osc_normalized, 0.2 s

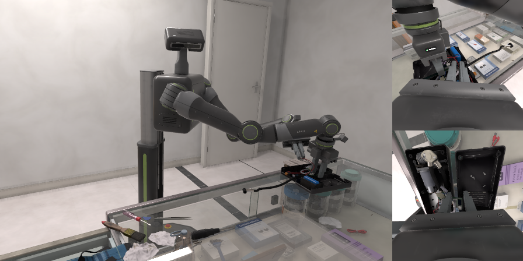R 711 -201 38, -4 15 -99, 61 -78 -14, 29. L 642 -183 93, 22 -86 -46, -98 -18 -13, 7. Camera 490 -1335 478, -24 93 -26, 96 26 4

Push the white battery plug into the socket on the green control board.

[0.003, -0.001, 0.029, 0.000, 0.000, 0.000, 0.48, 0.000, 0.000, 0.000, 0.000, 0.000, 0.000, 1.00]
